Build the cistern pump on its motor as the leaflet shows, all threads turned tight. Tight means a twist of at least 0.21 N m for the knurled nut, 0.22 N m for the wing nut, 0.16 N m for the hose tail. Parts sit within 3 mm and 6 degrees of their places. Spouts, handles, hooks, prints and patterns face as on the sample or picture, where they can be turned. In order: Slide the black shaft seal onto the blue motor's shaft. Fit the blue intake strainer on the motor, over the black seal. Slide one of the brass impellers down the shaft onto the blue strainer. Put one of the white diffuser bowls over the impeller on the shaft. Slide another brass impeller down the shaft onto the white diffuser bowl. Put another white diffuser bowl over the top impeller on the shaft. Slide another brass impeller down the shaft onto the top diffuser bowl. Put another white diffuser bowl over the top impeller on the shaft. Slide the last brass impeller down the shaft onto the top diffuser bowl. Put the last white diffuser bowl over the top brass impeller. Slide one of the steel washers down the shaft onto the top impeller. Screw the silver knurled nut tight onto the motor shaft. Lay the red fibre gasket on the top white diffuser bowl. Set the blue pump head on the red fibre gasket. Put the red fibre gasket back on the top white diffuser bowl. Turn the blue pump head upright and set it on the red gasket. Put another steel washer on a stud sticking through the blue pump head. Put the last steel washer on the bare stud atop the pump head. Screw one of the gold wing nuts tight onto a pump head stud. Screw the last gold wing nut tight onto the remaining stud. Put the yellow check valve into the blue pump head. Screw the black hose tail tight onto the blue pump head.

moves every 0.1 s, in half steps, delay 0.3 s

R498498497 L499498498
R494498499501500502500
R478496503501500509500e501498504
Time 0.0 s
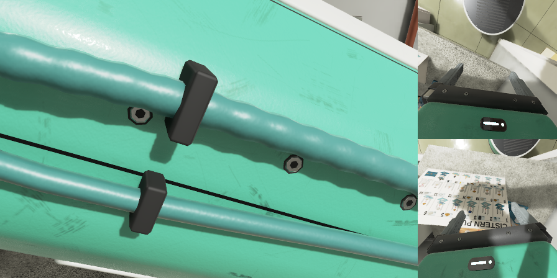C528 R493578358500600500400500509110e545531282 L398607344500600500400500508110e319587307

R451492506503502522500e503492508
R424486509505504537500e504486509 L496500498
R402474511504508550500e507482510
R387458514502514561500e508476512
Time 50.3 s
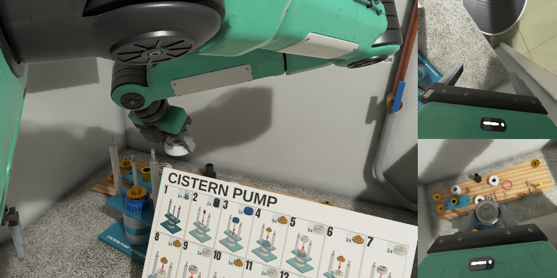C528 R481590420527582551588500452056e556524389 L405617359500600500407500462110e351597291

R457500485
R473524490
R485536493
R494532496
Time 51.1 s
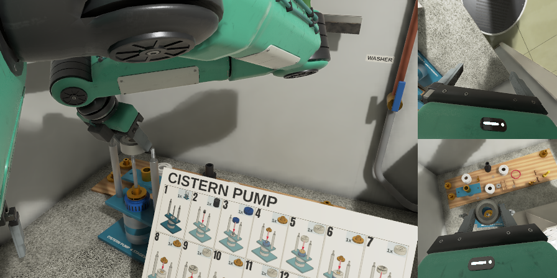C528 R461589414527582551588500453056e537533400 L405617359500600500407500462110e351596291

R494504496500498500500
R490514495501498502500
R490534495
R495554498
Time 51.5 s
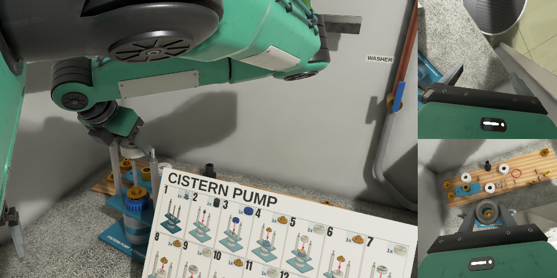C528 R461590414527582551589500453056e537533400 L405617359500600500407500462110e351596291

R499566496
R499572498
R499574496
R499568496
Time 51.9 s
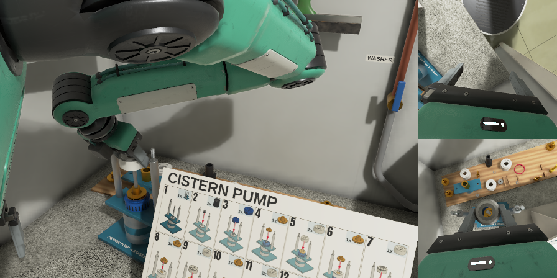C528 R460599414526582551589501454056e536536399 L404617359500600500407500462110e351596291

R499552496
R499536498
R499522498
R499514496
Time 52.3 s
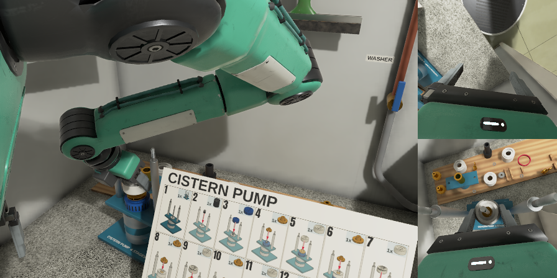C528 R460614414526582551589501454056e534543397 L405617359500600500407500462110e351596291

R499506496
hold
R499500498500498500500
hold
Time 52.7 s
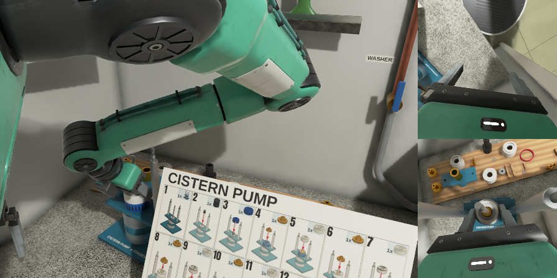C528 R460619414526582551589501454056e533545396 L405617359500600500407500462110e351596291

hold
R499500498500500500510
R499500498500500500509
hold
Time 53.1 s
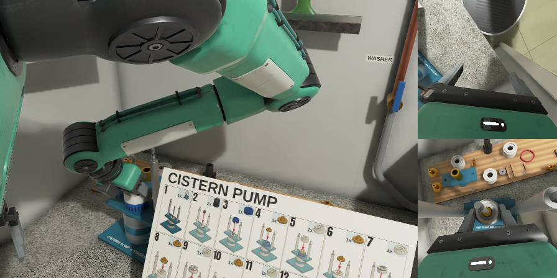C528 R460619414525582552589501455056e533545396 L405617359500600500407500462110e351596291

hold
R499494496
R499484496
R499468498
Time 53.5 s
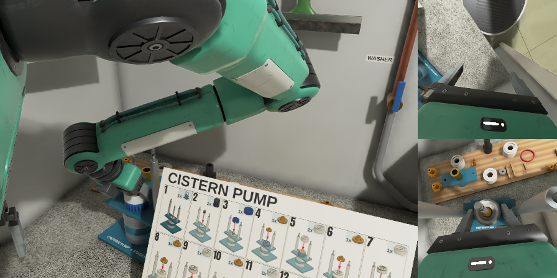C528 R460619414525582552589501455065e533546396 L404617360500600500407500462110e351596291

R499440498e506472513
R499414498
R497396499
R497390499
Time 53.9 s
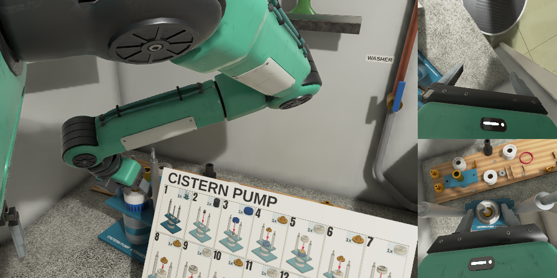C528 R460615414525582552589501455065e534544396 L405617359500600500407500462110e351596291

R499392498
R499404498
R509428501500502500500
R520456504
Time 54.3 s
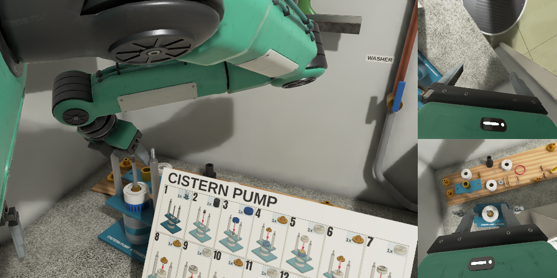C528 R460593414525582552589501455065e536536399 L405617359500600500407500462110e351597291

R538486506500502500500
R556512510500504500469
R577530516500506500500
R593540519502506499500e577470446
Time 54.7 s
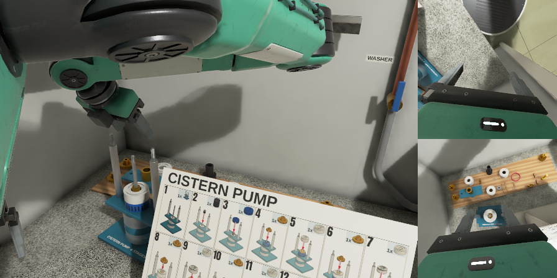C528 R463580415525582552589502454065e539529400 L404617359500600500407500462110e351597291

R600544521502506499500
R600542521500506500500
R600542521500506500500
R600544521500506500500
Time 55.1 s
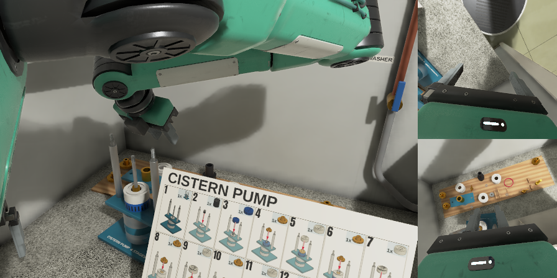C528 R480587419527582551587501451034e554525391 L405617359500600500407500462110e351596291

R599544519500506500500
R599542519502506499500
R600542521502506499500
R600542521500506500500
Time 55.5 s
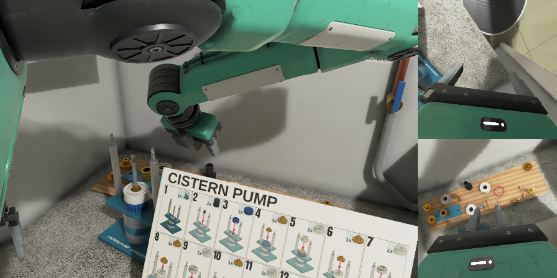C528 R501597424529582549584502446034e567518378 L405617359500600500407500462110e351596291

R600542521500506500500
R599542519502506499500
R599542519502506499500
R599540519500506500500
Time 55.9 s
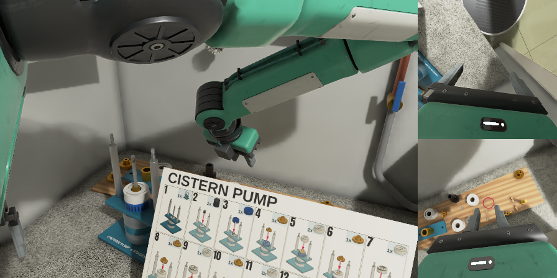C528 R523607429532582548582502443034e575512368 L405617359500600500407500462110e351596291

R598542519500506500500
R600542521500508500500
R599542519500508500500
R598540519500506500500
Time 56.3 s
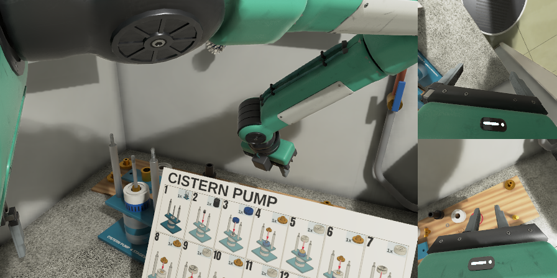C528 R544617434534582546579502439034e578509364 L405617359500600500407500462110e351596291

R591540518502506499500
R584542516502506499500
R563548510
R540552505500502500500e481530525
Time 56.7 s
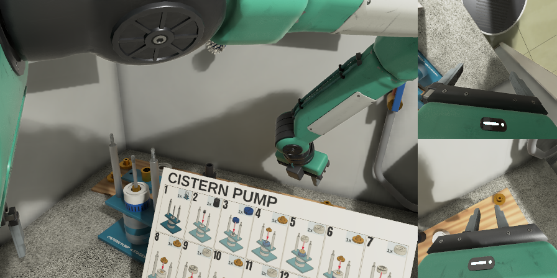C528 R565627439536582544576502435034e578510363 L405617359500600500407500462110e351596291

R520546502
R504530501
R499516496
hold
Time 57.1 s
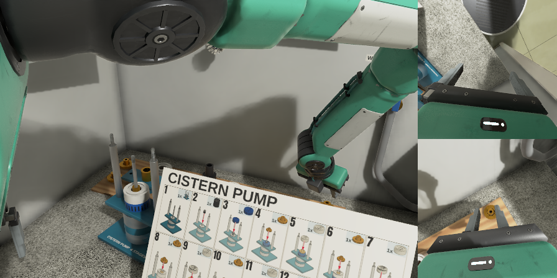C528 R578639442537582544574502433034e574517368 L405617359500600500407500462110e351596291

hold
hold
R501504496
R502510493
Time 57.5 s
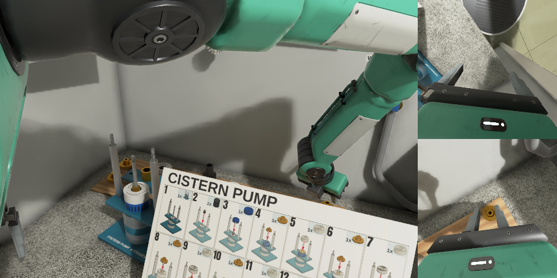C528 R578641442537582544574502433034e573518369 L405617359500600500407500462110e351596291

R502518493
R501520496498500501500
R501518496
R499510498
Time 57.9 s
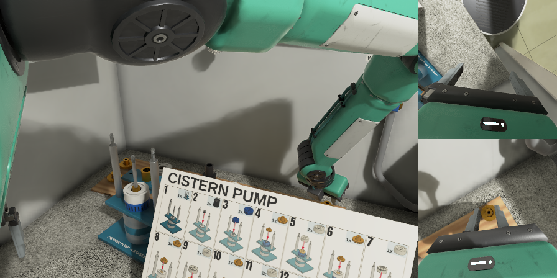C528 R578643441537582544574502433034e573519369 L405617359500600500407500462110e351596291

R499504498
hold
hold
R499496496502502499466
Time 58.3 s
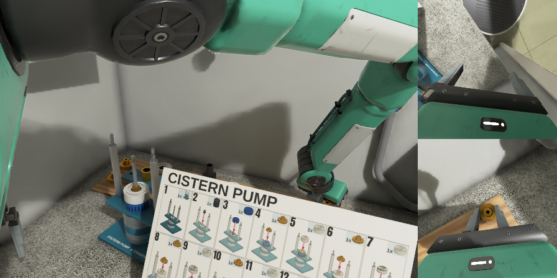C528 R578647441537583543574502433034e572522370 L405617359500600500407500462110e351596291

hold
R499498498499500498500
hold
R499496498
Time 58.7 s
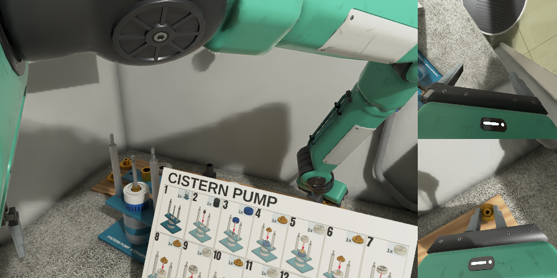C528 R578647441537582543574502432018e572522370 L405617359500600500407500462110e351596291

R499484498
R497468499
R492448496
R483436493
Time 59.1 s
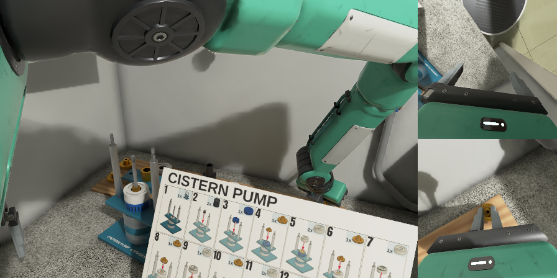C528 R578647441538582543574501433016e571522370 L405617359500600500407500462110e351596291

R467434490500498500500
R447442486500496500500
R425448484500494500500
R409450480500494500500
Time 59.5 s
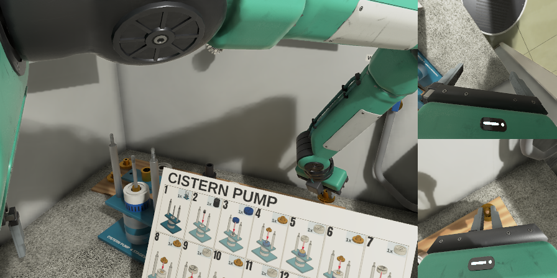C528 R576636440538582543574501433016e575516367 L405617359500600500407500462110e351596291

R401452477500494500500
R399450477500494500500
R401450477500494500500
R401452477500494500500
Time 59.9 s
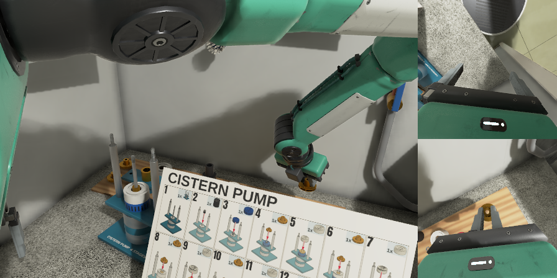C528 R560625437536582544577501436016e577510364 L405617359500600500407500462110e351596291

R401452475500494500500
R399452475502494499500
R399452475500494500500
R399452477500494500500e481514532
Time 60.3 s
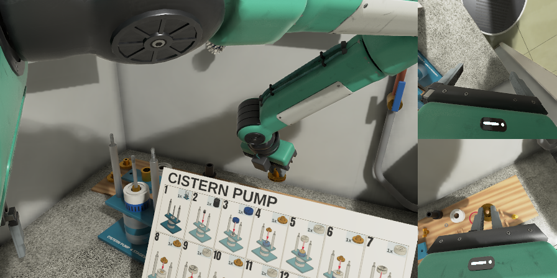C528 R536614431534582546580501440016e577510365 L405617359500600500407500462110e351596291

R401450477500494500500
R399450477500494500500
R401452475500494500500
R399452475500494500500
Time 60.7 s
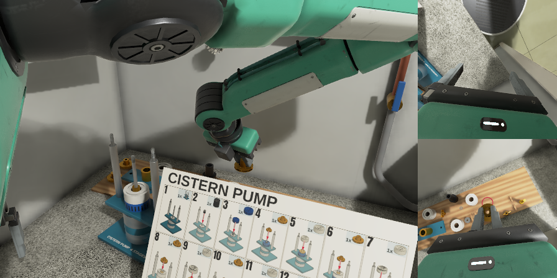C528 R518605427532582548582501443016e575512369 L405617359500600500407500462110e351596291

R399452475500494500500
R399450475500494500500
R399450475500494500500e433526563
R401452475500494500500e425526564
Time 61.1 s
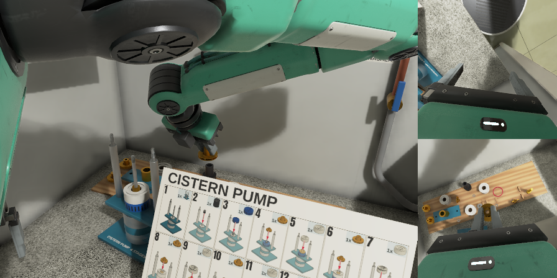C528 R497595422530582549585501447016e568518378 L405617359500600500407500462110e351596291

R403454476500494500500e422522563
R412460477500496500500
R430478482500496500500
R451500485
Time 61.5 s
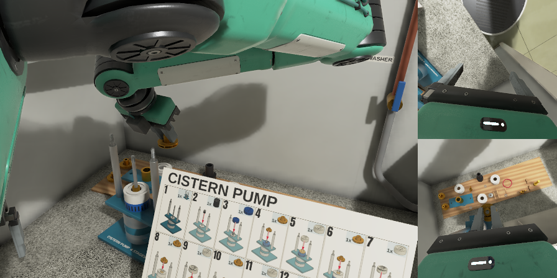C528 R476584417528582550587501451016e554524390 L404617359500600500407500462110e351596291

R470522491500498500500
R483536493
R494534496
R497522497
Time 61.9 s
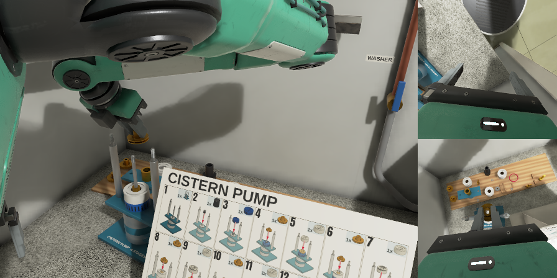C528 R463582414527582551588500453016e540528399 L404617359500600500407500462110e351597291

R499508498
R499502496
hold
hold
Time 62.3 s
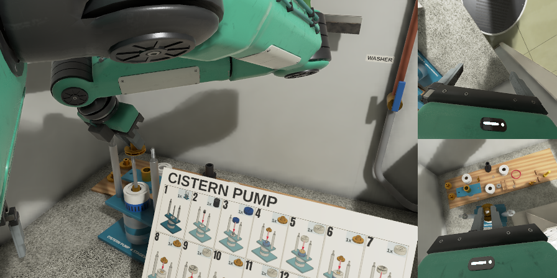C528 R461588414527582551588500453016e538532400 L405617359500600500407500462110e351597291

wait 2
R494500496
R492504494502498499500
R492508494
R494508496501498502500
R497508497
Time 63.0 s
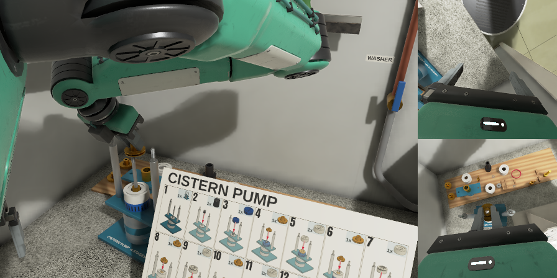C528 R461588414526582551589500453016e537532400 L405617359500600500407500462110e351597291

R499506496500500500500
R499504498
hold
hold
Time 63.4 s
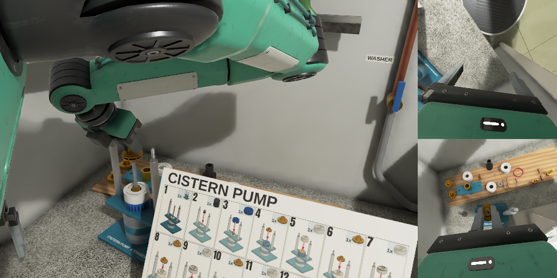C528 R460591414525582552589501455016e537534400 L404617359500600500407500462110e351597291

hold
R499506496
R499520496
R499538496
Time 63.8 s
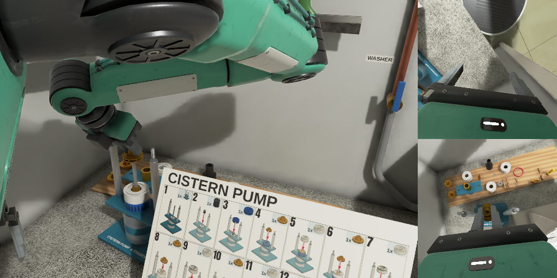C528 R460591414526582552589501455016e536534400 L404617359500600500407500462110e351597291

R499552498
R497558499
R499556496
R499542496
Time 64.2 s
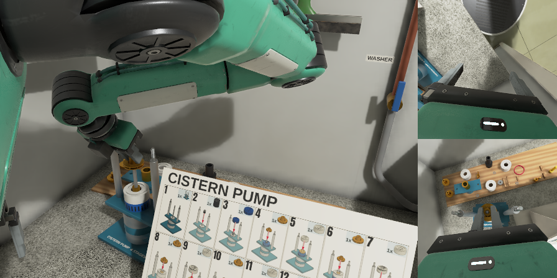C528 R460597414526582552589501454016e536536399 L405617359500600500407500462110e351597291

R499528496
R499516498
R499510496500500500513
R499506496
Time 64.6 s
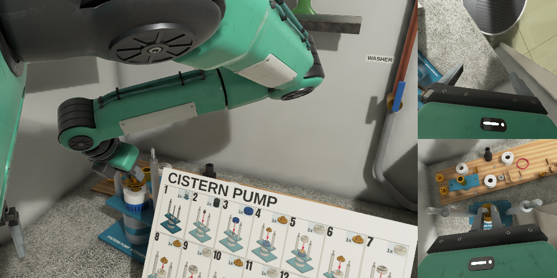C528 R460608414526582552589501454016e535541398 L405617359500600500407500462110e351597291

hold
hold
R499496498
R499484498
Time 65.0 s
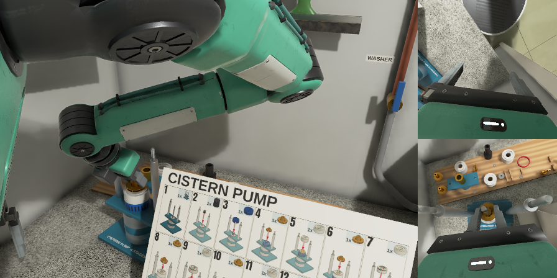C528 R460611414526582552589501454029e534542397 L405617359500600500407500462110e351597291

R497468499
R497444499
R499424498
R499422498e506464513
R501436502
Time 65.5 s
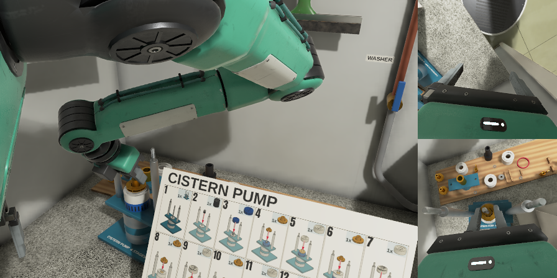C528 R460608414525582552589501455029e535541397 L405617359500600500407500462110e351597291

R503462516
R509484533500502500500
R518502557
R528514575500502500540
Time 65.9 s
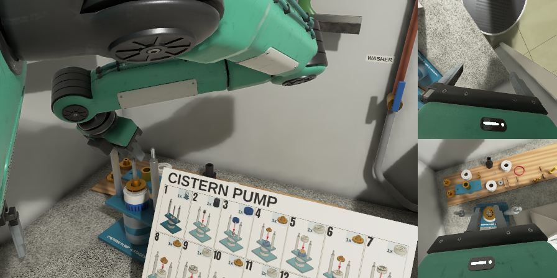C528 R460593414525582552589501455029e536534399 L405617359500600500407500462110e351596291

R540526579500502500540
R552534573503504501538
R565544560503504501500
R575552546
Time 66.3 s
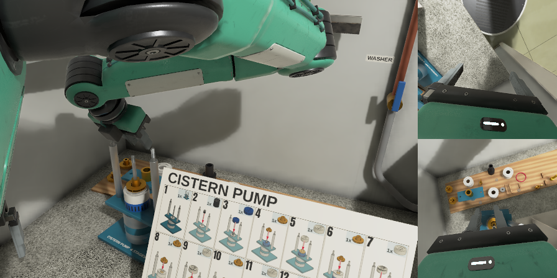C528 R463593426526582551589501454035e540531399 L404617359500600500407500462110e351596291

R581556538500502500500
R582556535
R582558535502504499500
R582558535e521496482
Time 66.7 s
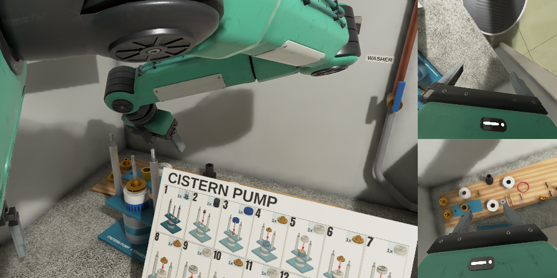C528 R477603440527582551587501451073e548529393 L405617359500600500407500462110e351596291

R581558534500502500500e518496485
R581556534500502500500e514500487
R578556530500504500500
R569554529
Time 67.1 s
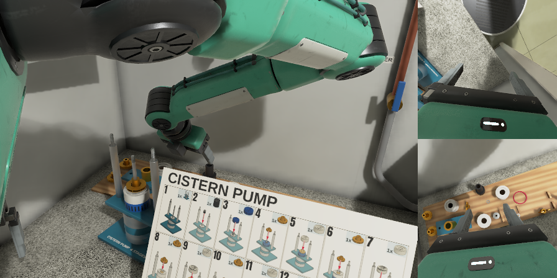C528 R494616448528582550586501449073e555528388 L405617359500600500407500462110e351596291

R551558520
R530558513
R514548504502502499500
R504532499
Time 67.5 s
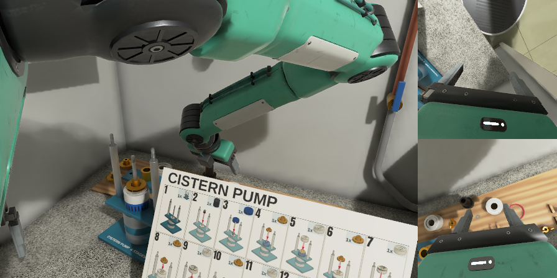C528 R511629456529582549585501447073e557529386 L405617359500600500407500462110e351597291

R499514496
hold
hold
hold
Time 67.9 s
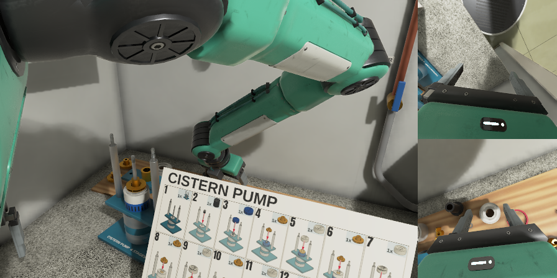C528 R515639458530582550585502447073e554534386 L404617360500600500407500462110e351597291

R501506496
R502516495498500501500
R502526495
R501530496
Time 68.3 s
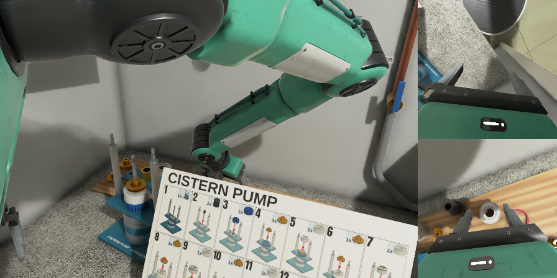C528 R515640458530582550585502447073e554535386 L405617359500600500407500462110e351597291

R499526496
R499514498
hold
R499500496
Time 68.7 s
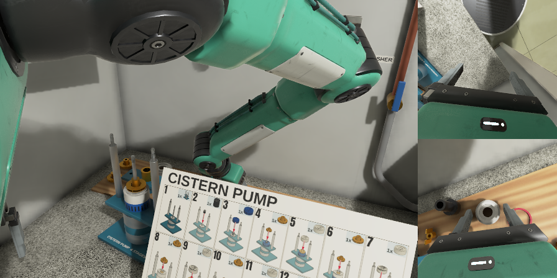C528 R516646457529582549585501447073e552537386 L405617359500600500407500462110e351597291

R499498498500500500460
R499498498500500500460
R497496499502500499460
R499498496502500499490
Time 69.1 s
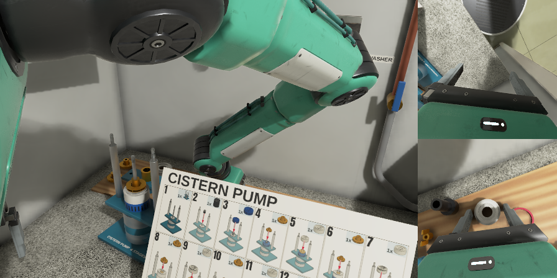C528 R516648457529582549585501447073e551539386 L405617359500600500407500462110e351597291

R499496498500500500490
R499486498500500500490
R499470498
R497450497
